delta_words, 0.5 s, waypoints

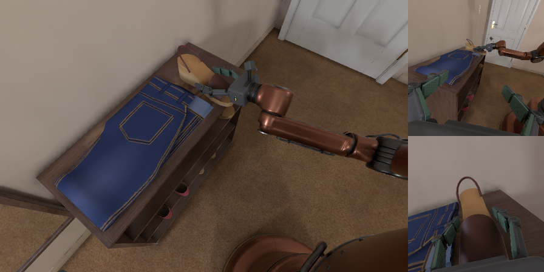R 18 567 527, -74 31 59, 63 0 78, 92. L -207 499 -81, 35 27 90, 91 11 -39, 138. Camera 1232, 0 89 46, 100 0 0

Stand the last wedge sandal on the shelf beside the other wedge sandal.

R left 3 down 12 away 2 L right 0
